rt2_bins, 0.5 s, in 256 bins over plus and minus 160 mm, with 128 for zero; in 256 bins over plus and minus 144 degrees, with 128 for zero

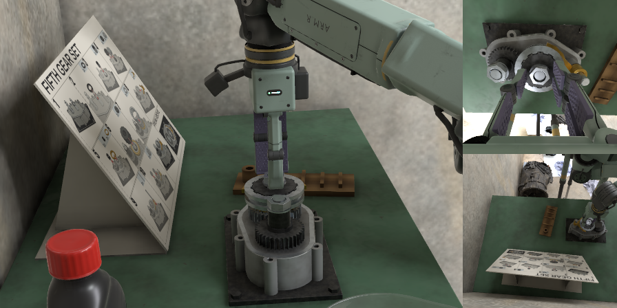R 500 157 131, 0 0 -100, 43 -90 0, 39. Base. Camera 196 985 527, 37 -84 -39, -92 -38 -5

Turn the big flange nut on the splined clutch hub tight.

0 128 128 129 128 128 184 171 128 128 128
